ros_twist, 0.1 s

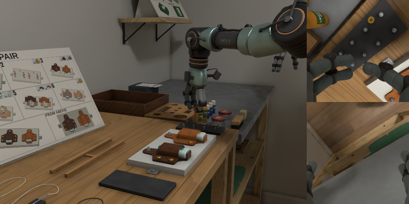R 545 -237 153, 0 0 -100, 0 100 0, 126, tips 0 -75 146, 12 74 147, -12 74 147. L 442 400 65, 11 -3 -99, -95 30 -12, 13, tips 0 16 130, 12 -14 131, -12 -14 131. Base. Camera -329 1079 326, 81 -54 -22, -56 -83 0

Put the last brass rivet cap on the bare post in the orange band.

right_twist: {linear: {x: 0.000, y: 0.000, z: 0.000}, angular: {x: 0.00, y: 0.00, z: 0.00}}
right_gripper: {position: 0.126}
right_thumb: {thumb_x: 0.000, thumb_y: 0.000, thumb_z: 0.000}
right_index: {index_x: 0.000, index_y: 0.000, index_z: 0.000}
right_middle: {middle_x: 0.000, middle_y: 0.000, middle_z: 0.000}
left_twist: {linear: {x: -0.065, y: -0.117, z: -0.016}, angular: {x: 0.16, y: 0.18, z: -1.37}}
left_gripper: {position: 0.012}
left_thumb: {thumb_x: 0.000, thumb_y: 0.000, thumb_z: 0.000}
left_index: {index_x: 0.000, index_y: 0.000, index_z: 0.000}
left_middle: {middle_x: 0.000, middle_y: 0.000, middle_z: 0.000}
cmd_vel: {linear: {x: 0.000, y: 0.000}, angular: {z: 0.00}}
